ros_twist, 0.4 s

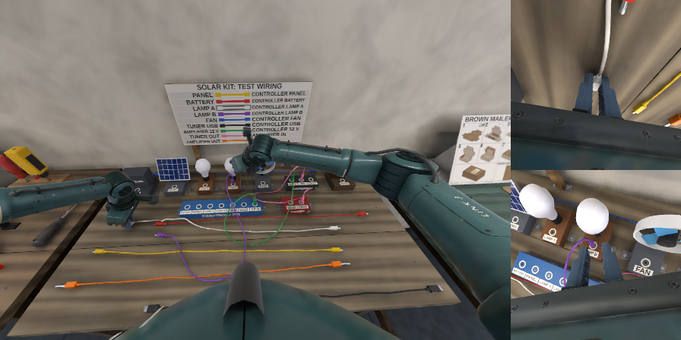R 598 30 152, 55 34 -76, 51 -86 -1, 19. L 465 435 17, 0 31 -95, -100 0 0, 10. Base. Camera 113 -4 568, 75 -3 -66, -5 -100 0

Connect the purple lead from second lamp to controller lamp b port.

right_twist: {linear: {x: 0.000, y: 0.000, z: 0.000}, angular: {x: 0.00, y: 0.00, z: 0.00}}
right_gripper: {position: 0.019}
left_twist: {linear: {x: 0.001, y: 0.002, z: -0.003}, angular: {x: 0.00, y: 0.00, z: 0.00}}
left_gripper: {position: 0.023}
cmd_vel: {linear: {x: 0.000, y: 0.000}, angular: {z: 0.000}}
